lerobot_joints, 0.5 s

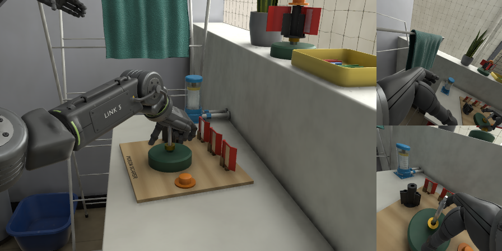R joints 46 40 -48 91 53 -56 41, 605 -160 926, -2 38 -93, 100 6 0, 81, tips 12 -10 103, 20 88 105, 5 88 105, -8 34 55, -18 33 50. L joints -11 71 40 138 79 -61 91, 431 266 1209, 36 -78 -51, -90 -44 5, 81, tips 13 10 103, 18 -89 104, 3 -89 105, -11 -90 102, -24 -88 86. Torso joints 758. Base. Camera 354 -866 1257, 36 86 -37, 92 -38 1
{"right_j1.pos": 45.5, "right_j2.pos": 40.5, "right_j3.pos": -48.1, "right_j4.pos": 90.9, "right_j5.pos": 53.0, "right_j6.pos": -56.2, "right_j7.pos": 40.9, "right_grip.pos": 100, "right_thumb_x.pos": 12.4, "right_thumb_y.pos": -10.1, "right_thumb_z.pos": 103.4, "right_index_x.pos": 19.6, "right_index_y.pos": 88.2, "right_index_z.pos": 104.6, "right_middle_x.pos": 5.1, "right_middle_y.pos": 88.3, "right_middle_z.pos": 105.4, "right_ring_x.pos": -7.9, "right_ring_y.pos": 34.1, "right_ring_z.pos": 55.3, "right_little_x.pos": -17.8, "right_little_y.pos": 32.8, "right_little_z.pos": 50.2, "left_j1.pos": -10.9, "left_j2.pos": 70.8, "left_j3.pos": 40.2, "left_j4.pos": 138.2, "left_j5.pos": 79.4, "left_j6.pos": -61.5, "left_j7.pos": 90.6, "left_grip.pos": 100, "left_thumb_x.pos": 12.6, "left_thumb_y.pos": 10.3, "left_thumb_z.pos": 103.3, "left_index_x.pos": 17.8, "left_index_y.pos": -89.0, "left_index_z.pos": 104.3, "left_middle_x.pos": 3.3, "left_middle_y.pos": -89.5, "left_middle_z.pos": 105.3, "left_ring_x.pos": -10.6, "left_ring_y.pos": -90.1, "left_ring_z.pos": 102.1, "left_little_x.pos": -23.7, "left_little_y.pos": -87.9, "left_little_z.pos": 85.8, "t1.pos": 758.2, "forward.pos": 0.0, "left.pos": 0.0, "turn_left.pos": 0.0}

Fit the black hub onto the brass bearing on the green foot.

{"right_j1.pos": 56.0, "right_j2.pos": 31.3, "right_j3.pos": -49.0, "right_j4.pos": 87.3, "right_j5.pos": 52.4, "right_j6.pos": -65.7, "right_j7.pos": 43.4, "right_grip.pos": 70, "right_thumb_x.pos": 12.4, "right_thumb_y.pos": 4.5, "right_thumb_z.pos": 104.5, "right_index_x.pos": 19.5, "right_index_y.pos": 73.3, "right_index_z.pos": 105.7, "right_middle_x.pos": 5.0, "right_middle_y.pos": 71.8, "right_middle_z.pos": 105.5, "right_ring_x.pos": -7.9, "right_ring_y.pos": 34.1, "right_ring_z.pos": 55.3, "right_little_x.pos": -17.6, "right_little_y.pos": 32.8, "right_little_z.pos": 50.3, "left_j1.pos": -10.9, "left_j2.pos": 70.9, "left_j3.pos": 40.1, "left_j4.pos": 138.1, "left_j5.pos": 79.5, "left_j6.pos": -61.4, "left_j7.pos": 90.5, "left_grip.pos": 100, "left_thumb_x.pos": 12.6, "left_thumb_y.pos": 10.3, "left_thumb_z.pos": 103.3, "left_index_x.pos": 17.8, "left_index_y.pos": -89.0, "left_index_z.pos": 104.3, "left_middle_x.pos": 3.3, "left_middle_y.pos": -89.5, "left_middle_z.pos": 105.3, "left_ring_x.pos": -10.6, "left_ring_y.pos": -90.1, "left_ring_z.pos": 102.1, "left_little_x.pos": -23.7, "left_little_y.pos": -87.8, "left_little_z.pos": 85.8, "t1.pos": 758.1, "forward.pos": 0.0, "left.pos": -0.1, "turn_left.pos": 0.0}
